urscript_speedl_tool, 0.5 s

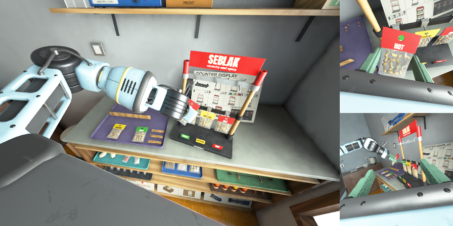R 459 291 95, -70 -19 69, 70 0 71, 101. L 73 354 406, 30 69 66, 75 26 -61, 67. Base. Head 21 42. Camera 585, 0 67 74, 100 0 0

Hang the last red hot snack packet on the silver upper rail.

speedl(in_tool([0.000, 0.000, 0.000, 0.00, 0.00, 0.00]), a=5) # right
rq_move(21) # right
speedl(in_tool([0.114, 0.144, -0.052, -0.01, 0.66, -0.09]), a=5) # left
rq_move(123) # left
set_base([0.000, 0.000, 0.000])
set_head([0.00, 0.00])
